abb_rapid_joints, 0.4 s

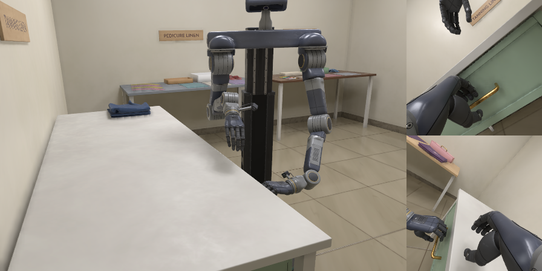R joints -7 -26 -4 134 -9 -53 9, 378 -163 892, 30 1 -95, 95 3 30, 46, tips 15 16 124, 21 77 126, 4 77 125, -12 78 122, -28 80 109. L joints 6 21 -45 35 132 -51 -134, 456 -94 682, 23 -66 -71, -23 67 -70, 30, tips 15 -24 124, 21 -69 126, 4 -69 125, -13 -70 121, -28 -72 109. Torso joints 585. Base. Camera 1574 -318 1301, -96 1 -28, 2 100 -3
T_ROB_R: MoveAbsJ [-6.9,-26.3,-3.5,134.0,-9.3,-53.4,9.1], vmax, fine, tool0;
T_ROB_R: g_MoveTo 45.9;
T_ROB_R: Set_thumb [15.4,16.3,124.3];
T_ROB_R: Set_index [20.6,77.2,125.6];
T_ROB_R: Set_middle [3.8,77.0,125.3];
T_ROB_R: Set_ring [-12.4,77.9,121.6];
T_ROB_R: Set_little [-27.6,79.9,109.3];
T_ROB_L: MoveAbsJ [6.3,21.1,-44.8,35.2,132.3,-51.1,-133.6], vmax, fine, tool0;
T_ROB_L: g_MoveTo 29.8;
T_ROB_L: Set_thumb [14.9,-24.3,124.2];
T_ROB_L: Set_index [21.3,-69.1,125.6];
T_ROB_L: Set_middle [4.2,-69.2,124.9];
T_ROB_L: Set_ring [-13.0,-69.8,121.3];
T_ROB_L: Set_little [-27.8,-72.1,109.3];
Set_torso [584.7];
Set_base [0.0,0.0,0.0];

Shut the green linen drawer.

T_ROB_R: g_MoveTo 46.1;
T_ROB_R: Set_thumb [15.4,16.0,124.0];
T_ROB_R: Set_middle [3.8,77.6,125.5];
T_ROB_R: Set_little [-28.3,79.6,109.5];
T_ROB_L: MoveAbsJ [22.6,14.9,-50.3,50.5,116.0,-51.6,-121.3], vmax, fine, tool0;
T_ROB_L: g_MoveTo 29.6;
T_ROB_L: Set_thumb [14.8,-23.8,124.7];
T_ROB_L: Set_index [22.1,-69.7,124.9];
T_ROB_L: Set_middle [4.2,-69.1,124.8];
T_ROB_L: Set_ring [-13.0,-69.9,121.3];
T_ROB_L: Set_little [-27.9,-71.3,109.2];
Set_base [0.0,0.1,0.0];
